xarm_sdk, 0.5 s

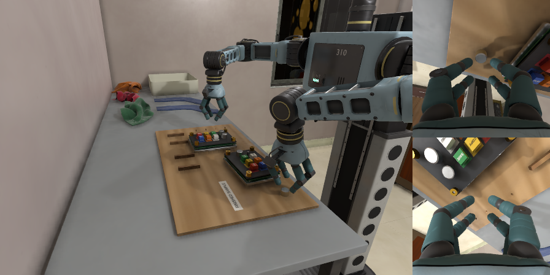R 406 -281 93, -1 0 -100, 76 -65 0, 22, tips 18 -19 131, 19 19 131, -19 19 131, -19 -19 131. L 333 166 45, -20 -8 -98, 39 -92 0, 28, tips 18 22 131, 19 -22 131, -19 -22 131, -19 22 131. Base. Camera 693 629 403, -25 -89 -39, -96 27 0
right.set_servo_cartesian([406.2, -280.5, 92.8, -179.8, 0.4, 49.3])
right.set_gripper_position(166)
right.move_thumb(18.5, -18.7, 130.9)
right.move_index(18.6, 19.3, 130.9)
right.move_middle(-18.6, 19.4, 130.7)
right.move_ring(-18.6, -19.2, 130.9)
left.set_servo_cartesian([333.2, 165.6, 44.9, -179.7, 12.5, 23.1])
left.set_gripper_position(214)
left.move_thumb(18.4, 22.4, 131.3)
left.move_index(18.6, -21.9, 131.0)
left.move_middle(-18.6, -22.3, 131.2)
left.move_ring(-18.6, 22.0, 131.3)
base.move(0.0, 0.0, 0.0)

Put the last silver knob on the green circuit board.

right.set_servo_cartesian([406.2, -280.6, 92.7, -179.8, 0.4, 49.3])
right.set_gripper_position(169)
right.move_thumb(18.5, -19.2, 131.1)
right.move_index(18.6, 19.4, 131.0)
right.move_middle(-18.6, 19.1, 130.7)
right.move_ring(-18.6, -19.1, 130.9)
left.set_servo_cartesian([332.2, 166.0, 30.4, -179.8, 12.5, 23.1])
left.set_gripper_position(215)
left.move_thumb(18.4, 22.7, 131.2)
left.move_index(18.6, -22.0, 130.9)
left.move_middle(-18.6, -22.4, 131.2)
left.move_ring(-18.6, 22.1, 131.2)
base.move(0.0, -0.1, 0.0)
